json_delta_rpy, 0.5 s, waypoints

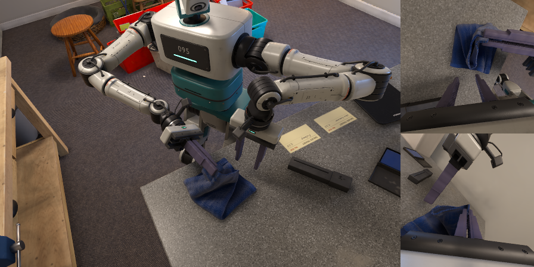R 429 296 117, 27 95 -17, 79 -11 60, 5. L 327 346 73, 7 -10 -99, 6 -99 10, 50. Camera 743 556 741, -48 -44 -75, -57 81 -11

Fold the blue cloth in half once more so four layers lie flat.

{"right": {"position": {"x": 0.1, "y": 0.0, "z": 0.1}, "rotation": {"roll": 0.1, "pitch": 0.1, "yaw": -0.1}, "grip": 0.00}, "left": {"position": {"x": 10.8, "y": -23.4, "z": -14.6}, "rotation": {"roll": -2.9, "pitch": 1.2, "yaw": 17.5}}}
